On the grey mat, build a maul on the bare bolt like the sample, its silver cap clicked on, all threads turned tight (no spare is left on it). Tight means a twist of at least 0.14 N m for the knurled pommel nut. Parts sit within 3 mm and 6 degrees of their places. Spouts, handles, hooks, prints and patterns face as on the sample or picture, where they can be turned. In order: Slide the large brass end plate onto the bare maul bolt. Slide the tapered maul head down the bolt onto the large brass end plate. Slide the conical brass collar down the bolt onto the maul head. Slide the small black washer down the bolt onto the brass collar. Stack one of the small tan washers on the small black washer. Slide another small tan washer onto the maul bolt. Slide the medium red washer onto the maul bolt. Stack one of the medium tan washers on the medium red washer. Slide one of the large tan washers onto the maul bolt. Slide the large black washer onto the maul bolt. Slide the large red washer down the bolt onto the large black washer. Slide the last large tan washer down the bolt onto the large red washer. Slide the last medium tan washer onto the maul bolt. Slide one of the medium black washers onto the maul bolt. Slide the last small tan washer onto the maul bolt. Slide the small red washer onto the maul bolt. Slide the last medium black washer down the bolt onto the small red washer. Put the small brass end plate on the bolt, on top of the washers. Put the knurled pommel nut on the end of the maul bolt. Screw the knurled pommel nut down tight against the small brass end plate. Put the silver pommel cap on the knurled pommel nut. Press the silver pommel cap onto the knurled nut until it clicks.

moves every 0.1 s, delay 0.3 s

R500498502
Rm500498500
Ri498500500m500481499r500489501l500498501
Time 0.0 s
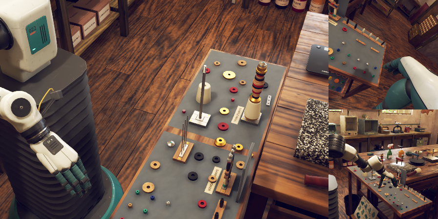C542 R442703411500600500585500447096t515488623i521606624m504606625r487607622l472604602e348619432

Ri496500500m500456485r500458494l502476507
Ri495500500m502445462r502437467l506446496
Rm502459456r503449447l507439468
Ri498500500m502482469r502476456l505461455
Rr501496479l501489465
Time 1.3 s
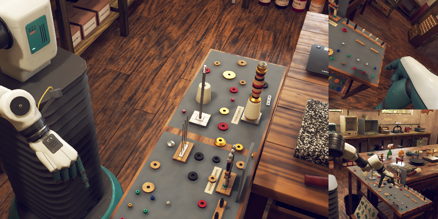C542 R442701411500600500585500447072t515488623i516605624m506543575r490540567l479539560e348618433

R500479501e500480500
R501481501e500481498
R501479501e500480499
R501478501e499480499
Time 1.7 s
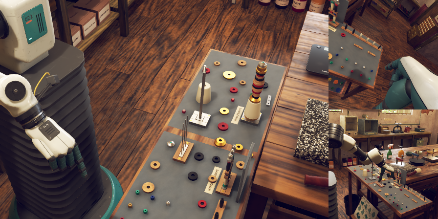C542 R441691411500600500585500447072t515488623i516605624m506543575r490540566l479539560e348606435

R500479501e499481499
R500480501e499481498
R500481502e500482497
R501484502e500485496
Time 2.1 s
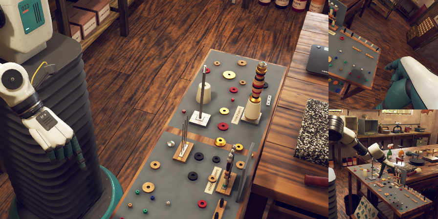C542 R442682411500600500585500447072t515488623i516605624m506543575r490540566l479539560e349597435

Re499492496
hold
R500500501
hold
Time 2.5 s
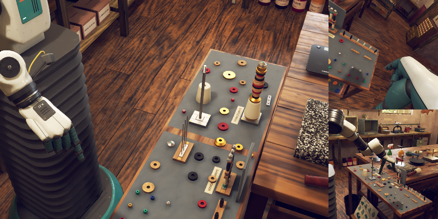C542 R442675411500600500585500447072t515488623i516605624m506543575r490540566l479539560e350589435

hold
hold
hold
R500497500
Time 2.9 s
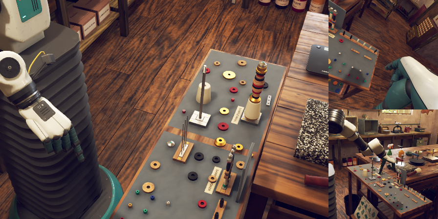C542 R441676411500600500585500447072t515488623i516605624m506543575r490540566l479539560e350588434

R499495496500501499500
R497492492500503497500
R495490488500504496500
R493488484499504496500
R492487482500505495500
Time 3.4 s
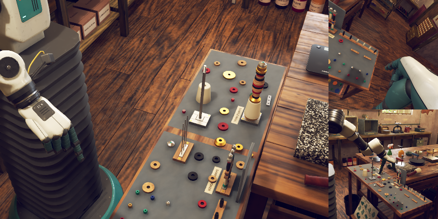C542 R441675410500600500585500447072t515488623i516605624m506543575r490540566l479539560e349589434

R490487481501506495500
R488488480502506494500
R487489480502505494500
R487492481503505494500
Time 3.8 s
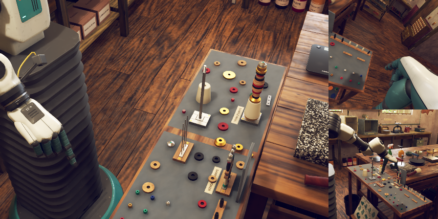C542 R439671404507600500581495442072t515488623i516605624m506543575r490540566l479539560e341595432

R488495483505505494500
R490498486506504493500
R493500491507502493500
R496503494508500493500
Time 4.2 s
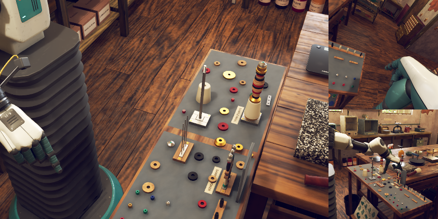C542 R434668395515599503575490435072t515488623i516605624m506543575r490540566l479539560e330608430

R500505498508498494500
R504506502508497494500e500547498
R507506506508496494500e506551499
R511507509509494493500
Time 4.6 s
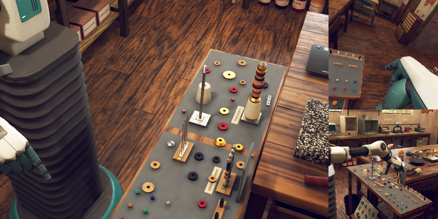C542 R430668391526596512572489432072t515488623i516605624m506543575r490540566l479539560e323627429

R513505511508493493500
R515504513507493494500
R515502514506493494500
R515501513505493495500
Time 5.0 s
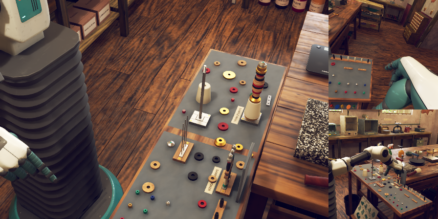C542 R433671393533591525575491435072t515488623i516605624m506543575r490540566l479539560e325646428

R513499512504494496500
R511499511503495496500
R508499508502496497500
R505498505
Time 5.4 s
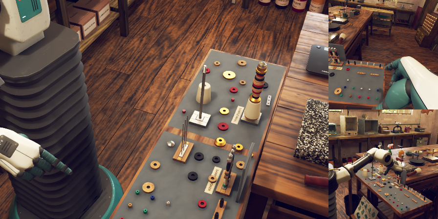C542 R439673398537585537581490442072t515488623i516605624m506543575r490540566l479539560e332659429

hold
R501498502500500500500
hold
R500499501
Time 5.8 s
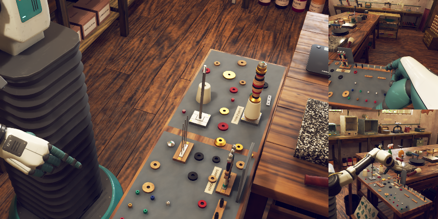C542 R442673401539582542583488446072t515488623i516605624m506543575r490540566l479539560e336665429

hold
B501502502
B503508509
B507518519
B511529529
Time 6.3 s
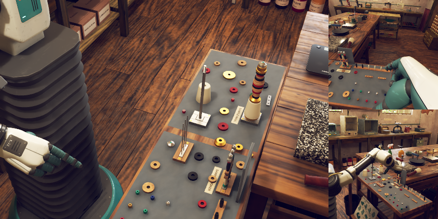C542 R442673401539582542583488446072t515488623i516605624m506543575r490540566l479539560e336665429

B514538538
B516546547
B518553554
B520558560
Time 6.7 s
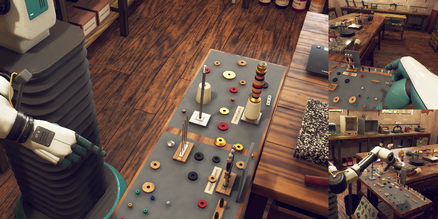C542 R458673411536582544587488452072t515488623i516605624m506543575r490540566l479539560e348665432

B520561562
B520563564
B520563564
B520560561
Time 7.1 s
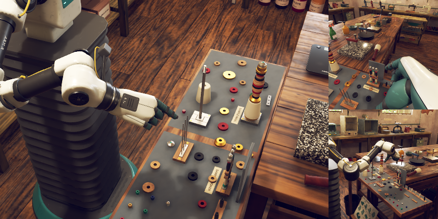C542 R500673443528582550594488467072t515488623i516605624m506543575r490540566l479539560e385665443

B519556558
B517551553
B515543545
B513535536
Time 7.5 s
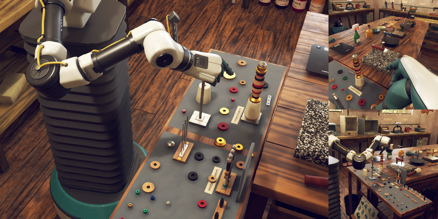C542 R534673481519582553598488484072t515488623i516605624m506543575r490540566l479539560e424665464

B510526528
B506516517
hold
hold
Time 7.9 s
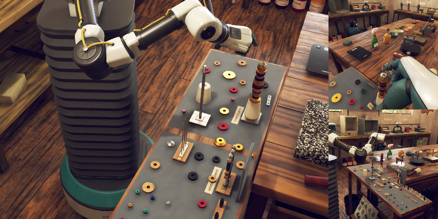C542 R557673517511582555599488498072t515488623i516605624m506543575r490540566l479539560e451664484

hold
hold
hold
hold
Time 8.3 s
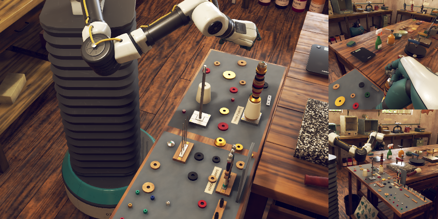C542 R561673524509582556599488501072t515488623i516605624m506543575r490540566l479539560e456664489

hold
hold
hold
R500506508499497500500t500505501i500495501
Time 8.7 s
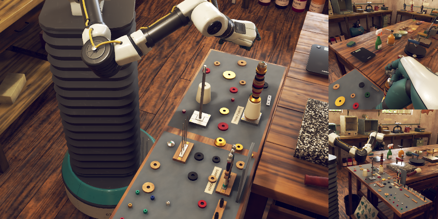C542 R561672525510582556599488501072t515488623i516605624m506543575r490540566l479539560e457665489

R501515517498494499500t500512501i500489501
R504528529496490499500t500513501i500487501
R505537536495486499500t500512498i500487494
R506543542494484499500t500510493i500488489
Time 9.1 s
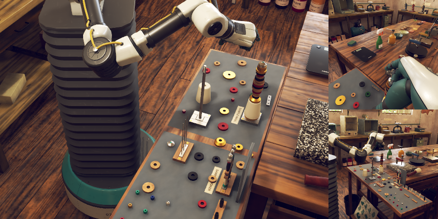C542 R561674525509583556599488502070t515489623i516604624m506543575r490540566l479539560e457666490

R506545544494483499500t500507493i500494493
R506546545493483499500t500503494i500498494
R505546545493483499500t500503495i500500499
R505545545493484499500t500506499i500495499m500500499r500500499l500500499
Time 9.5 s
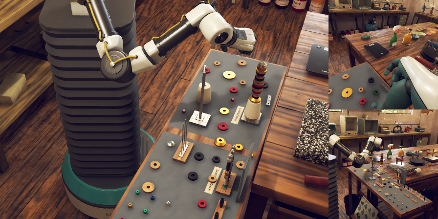C542 R563690540499586551596487523041t515507620i516583617m506543575r490540566l479539560e466684504

R505545545494484500500t498502497i499500499r500501500l500500499
R505545546493483500500t499500498l500501500
R504545545493483500500t500498498l500500501
R503546544493484501500i500501500
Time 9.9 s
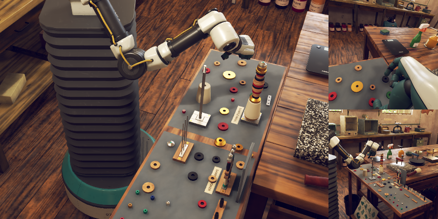C542 R565710558489590541588490546035t515512615i516581615m506543574r490540566l479539559e475699528

R503547542494485501500
R502547537494487500500r500499500
R501545529495490500500
R500536517497494500500
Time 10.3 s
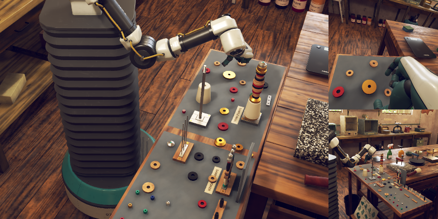C542 R567730575479593530575496566037t515511613i515583614m506543574r490541566l479539560e483703551

R500525507
R499512502
hold
hold
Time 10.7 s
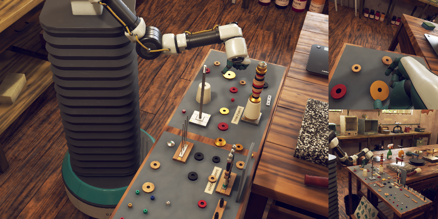C542 R567745584475594522566500575037t515511613i515583614m506543574r490540566l479539560e487702563

hold
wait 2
R499497501
hold
hold
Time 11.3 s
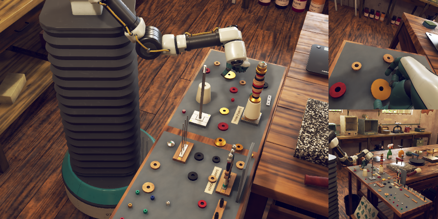C542 R567749585476594522566500575037t515511613i515583614m506543574r490540566l479539560e486702564

hold
R500505502
R500511504
R500512503
R499509502
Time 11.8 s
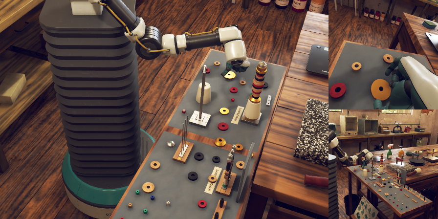C542 R567749585476594522566500575037t515511613i515583614m506543574r490540566l479539560e486702564

R499506501
R499504501
R499502501
R499501501
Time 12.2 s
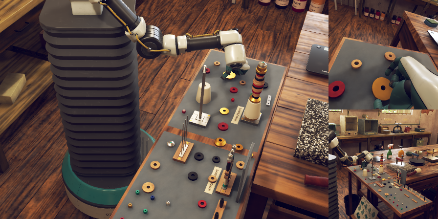C542 R568753586475594522566500575037t515511613i515583614m506543574r490540566l479539560e487701564

hold
hold
R499504501t500505494i501495494
R499507501
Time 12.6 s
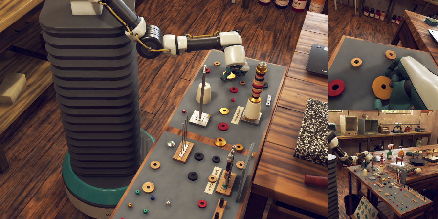C542 R568754585475595522566500575037t516511613i515583614m506543574r490540566l479539560e487701564

R498506501t500505495i501495495
Rt500505498i501496498
R499501501t499501500i499500500
Rt499504500i500496500m500500499r500501499l500500499
Rt499508499i501492498m500500497r500500497l501500497
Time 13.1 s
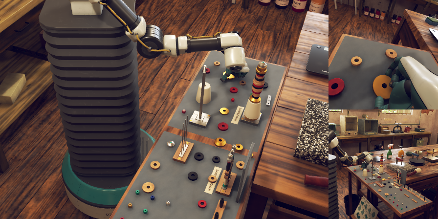C542 R568756586476595522566500575030t517515607i516578608m506543574r490540566l479539560e488701565

R499496501t500511498i502489497
R499487501t500511498m500500497r500500497l501501497
R498472496500499500500t501512497i502488496m501500497r500500497l501500497
R495458487500498500500t501513496m501500497r500500497
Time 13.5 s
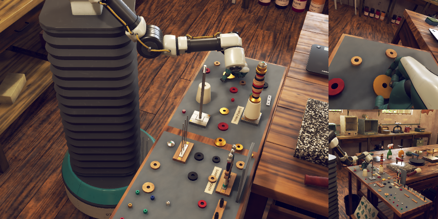C542 R568756586476595522566500575028t517517607i516577608m506543573r490540565l479539559e488701564

R492450475501497500500m500500497r500500497l500500498
R489450463501497500500t500512496m500500497r500500497l500500498
R487453455501496501500
R485456451501495501500m500500497r500501498l500501498
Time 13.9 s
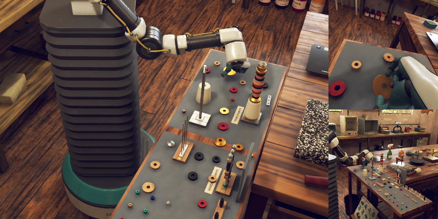C542 R567750584475595522566500575027t517518607i516576608m506544569r490540562l479539556e486702563

R485457451501495501500
R484457450500495500500
R483458450500496500500m500501498r499501499l500501499
R482459451500496500500
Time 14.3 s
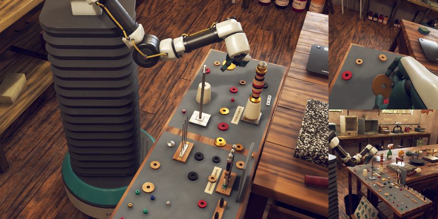C542 R562729566474594521561499579027t517518608i516577608m507544565r491540559l479540553e485700547

R481459451500496500500
R480458451500496500500r500501499l500501499
R479459453
R478462457499498501500
